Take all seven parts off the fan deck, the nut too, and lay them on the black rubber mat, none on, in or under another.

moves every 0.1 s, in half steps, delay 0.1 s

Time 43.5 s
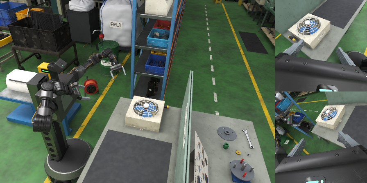C537 R414733552567553552546525415110e367723461 L467770667538558427408529476110e397762748

hold
R500498500 L500498500
R500490500e500490500 L500490500e500490500
R500480500e500480500 L500480500e500480500
R498468500e500468500 L500468500e500468500
R498462500e500462500 L498462500e500462500
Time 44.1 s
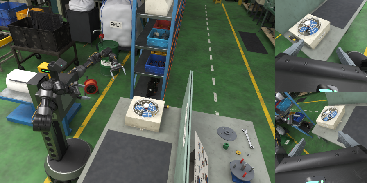C537 R414729552567553552546525415110e367719461 L467766667538558427408529476110e397759748

R500452500e500454502 L498452500e502454498
R500444500e500450504 L500444500e504450496
R500448500e500452502 L500446500e504452498
R500454500e500454500 L500454500e500456500
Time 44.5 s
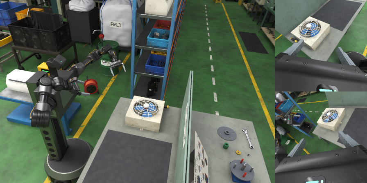C537 R414720552567553552546525415110e367710461 L467757667538558427408529476110e398749747

R500456500e500454500 L500456500e500454500
R500454500e500454500 L500452500e500454500
R498456500e500456500 L500456500e500456500
R500454500e500456500 L500456500e500456500
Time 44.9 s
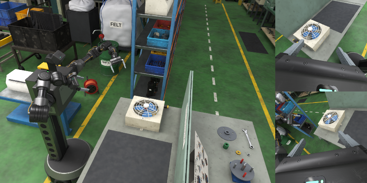C537 R414710552567553552546525415110e367700461 L467747667538558427408529476110e398740747

R500456500e500456500 L500458500e500456500
R500456500e500456500 L500454498e500454500
R500458500e500456500 L500456498e500456500
R500458500e500458500 L500458500e500458500
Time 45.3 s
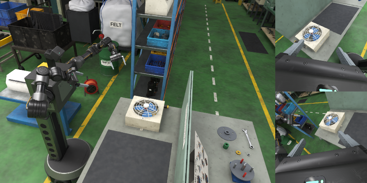C537 R414702552567553552546525415110e367692462 L467739667538558427408529476110e398731747

R500460500e500458500 L500460500e500460500
R500456500e500458500 L500456500e500458500
R500458500e500458500 L498458500e500458500
R498456500e500458500 L498456500e500456500
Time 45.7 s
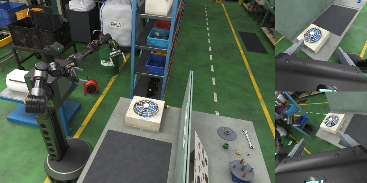C537 R414693552567553552546525415110e367683462 L467731667538558427408529476110e398723747

R498460500e500460498 L500460500e498458500
R500460500e500460500 L500458500e500458500
R500460498e500460500 L500460500e500460500
R500458500e500458500 L500458500e500458500
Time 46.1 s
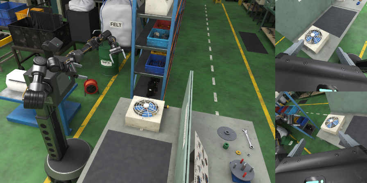C537 R414685552567553552546525415110e367675461 L467722667538558427408529476110e397715747

R500458500e500458500 L500460500e500458500
R500458500e500458500 L500458500e500458500
R500460500e500458500 L500458500e500460500
R500462500e500460498 L500462500e498460502
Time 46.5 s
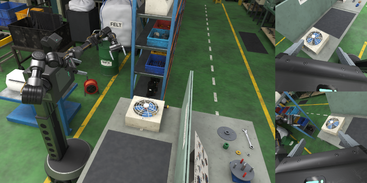C537 R414675552567553552546525415110e367666461 L467713667538558427408529476110e398706748

R500470500e500464496 L500470500e496462504
R498480500e500474496 L500480500e496474504
hold
hold
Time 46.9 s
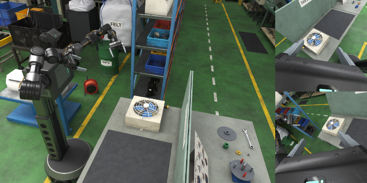C537 R413671552567553552546525415110e367661461 L467709667538558427408529476110e397701748

hold
hold
R500498500
L498498500
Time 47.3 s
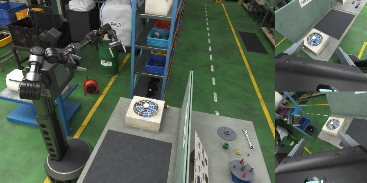C537 R414671552567553552546525415110e367661461 L467709667538558427408529475110e397701748

B500500502
B501500508
B501500518
B502500529
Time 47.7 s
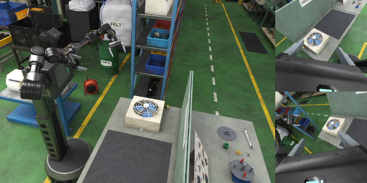C537 R415671554566553554548525416110e371661462 L466709670539558428408529473110e394701749

L500500504 B503500538
R502498504 B504500547
L500500504 B504500556
B505500563
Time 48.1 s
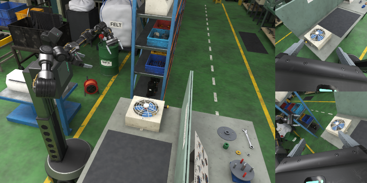C537 R422671566558553562559525423110e390661469 L457709688548558434412529462110e375701757

R500500502 B506500569
L498500502 B506500575
R500500502 B506500579
B507500582
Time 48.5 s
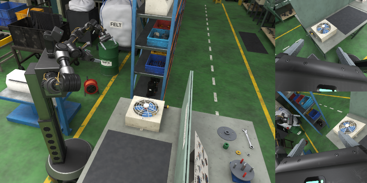C537 R430671587544553573574525437110e420661486 L438709714561558446423529444110e343701764

L498498502 B507500583
B507501585
B506501584
B506500580
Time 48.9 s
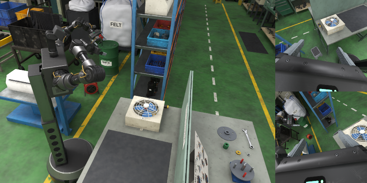C537 R434671613525553581587525457110e448661512 L411709738572558462438529427110e307701763

B506500577
B506500572
B506500567
B505500560
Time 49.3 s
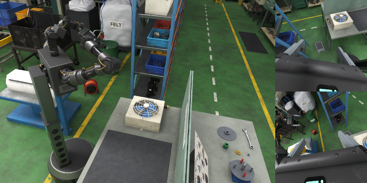C537 R431671638505553585594525478110e467661540 L379709754579558480457529415110e276701756

L502500498 B504500552
B503500543
B503500533
L502498496 B502500523
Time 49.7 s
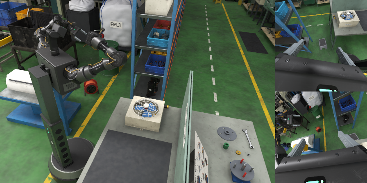C537 R427671649496553585596525489110e475661559 L363709759581558489467529410110e257701748

R502500496 B501500513
B502500502
B508500490
L504500498 B516500476
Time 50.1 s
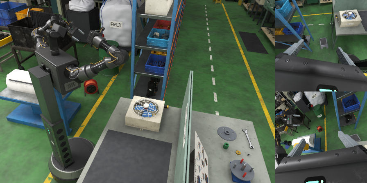C537 R427671651495553585596525490110e477661561 L362708760581557490468530410110e257701748

R508502501 B524499464
L513504506 B533499453
B540498444
R508502501 L510502501 B546497435
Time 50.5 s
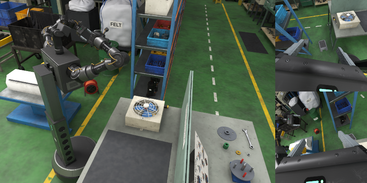C537 R442671647506553585594525478110e479661552 L392708764579557480457530415110e286701766

B550497427
B553496425
L502498496 B555496422
R502500496 B555496421
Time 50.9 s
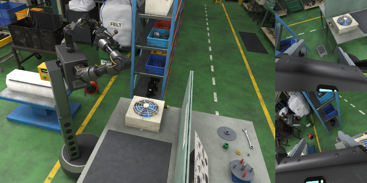C537 R465671637525553581587525457110e480661535 L443709762573558462439529427110e339701787

B554496424
B551497428
B547497434
B540498442
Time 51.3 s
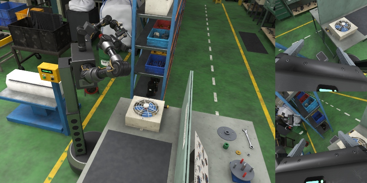C537 R487671623541553574576525440110e479661520 L491709749563558448424529441110e394701796

L492496497 B533498451
L490496499 B526499464
B517499476
R494498503 L491498505 B508499489
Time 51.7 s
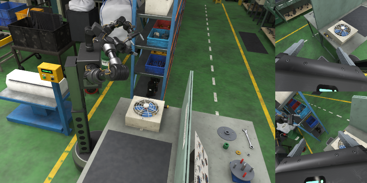C537 R496671613549553569569526432110e476661512 L515709738556558441418529450110e424701796

L489498507
R491496505
L494498501
hold
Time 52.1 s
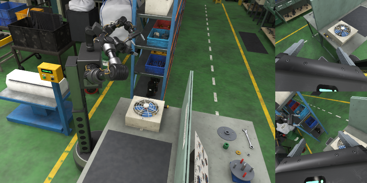C537 R495671613550553569568525431110e477661512 L513708739557557441418530450110e424701796

hold
hold
hold
hold
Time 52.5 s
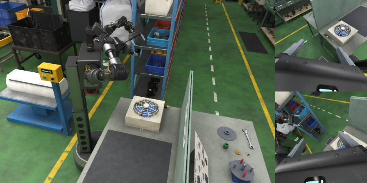C537 R496671613550553569568525431110e476661512 L515709738556558441418529451110e425701796

hold
R498500500
R502502498500500500460 L502502498500500500460 B500500500
R508510497507506511460e491506489 L510516485498498504460
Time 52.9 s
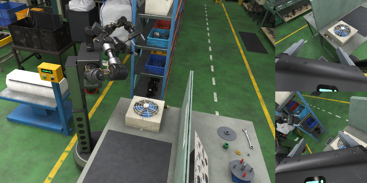C537 R495671613550553569568525431110e476661512 L514709738556558441418529451110e425701796

R515522496515512526460e490516481 L520538468497494510460
R521538492525522545460e499534476 L532562449494492515460
R529552489533530560473e513554473 L542576436492488517460
R538562488538534569500e513566471 L547586429490486519460
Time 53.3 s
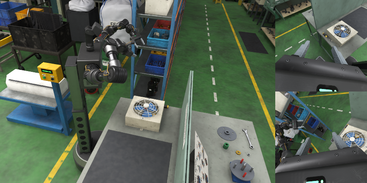C537 R499678612545555571548552429060e476667508 L520719730554560442419520445060e432703795

R540564489540534573500 L547588427492486519460
R536562488538534573500 L545588427491488521470
R533560490534536572500 L543588429491486521500
R531560490531536574500 L543588429490486519500
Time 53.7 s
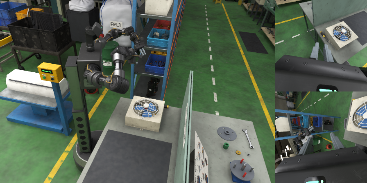C537 R507692609533556576489582444060e478681503 L530739713550565443423503436016e446709789

R533560492529536576500 L542586431490486519500
R535560490527536576500 L544586431492486519500
R535560490525536576500 L545586429492486519500
R534560488523534577500 L545586427492486519500
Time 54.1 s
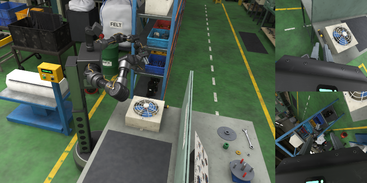C537 R514703608524556580441574466060e478692500 L538755701547567443429490430016e460718781

R534560488521534577500 L545586429492486519500
R534560488517536577500 L545586429494484519500
R533560490515536578500 L544586431494484519500
R533560490513534580500 L544586431494484517500e554538432
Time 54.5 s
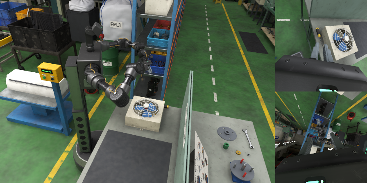C537 R520715605514555582406534493060e479701499 L547772686543571444439477424016e473728768

R535560490512534582500 L544588431494484517500e551542426
R535558490509534580500 L544586431494484519500e550540419
R533560490506534581500 L545588429494484519500
R533560490504534581500 L544586431494484519500
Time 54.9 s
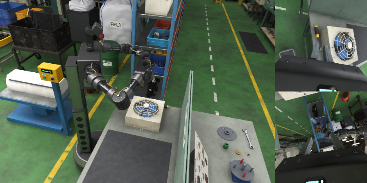C537 R527727603502553584404477517060e482708501 L556790672539574445451466420016e484736751

R533560490502534581500 L542588433494484517500
R534560488499534580500 L537592440494482517500
R534560488497532580500 L530598453496482520500
R533558490494530582500 L519600472496484518500
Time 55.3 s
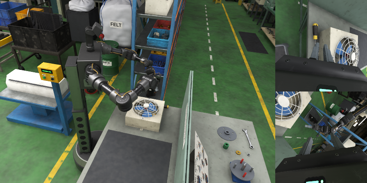C537 R534739601492551586438430536060e487714506 L563809659535577446466457417016e490744732

R533558492495530580500e532518534 L510600485496486516500
R529548493496526568500 L504588496496486514500
R521536494496520552500 L502570502497488510500
R510520497496512530500 L500540504499494506500
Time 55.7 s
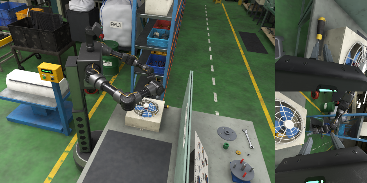C537 R540749599483547587485412545060e493717512 L565827657531579447478452415016e490750720

L498516502500498502500
R500500500
R498498500500500500500
hold
